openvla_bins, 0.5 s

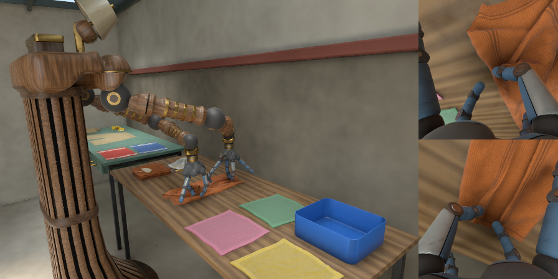R 134 234 1755, 6 99 12, -25 -10 96, 32, tips 0 -26 179, 146 0 158, 0 26 179, -146 0 157. L -64 287 1495, 12 98 17, -86 2 51, 32, tips 0 26 179, 145 0 158, 0 -26 179, -146 0 157. Base. Camera 649, -4 -98 -22

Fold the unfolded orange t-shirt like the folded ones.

131 110 115 132 117 128 47 128 127 128 128 128 128 128 130 128 128 128 128 131 112 118 130 137 134 47 128 128 128 128 128 128 128 127 128 128 128 128 128 128 128
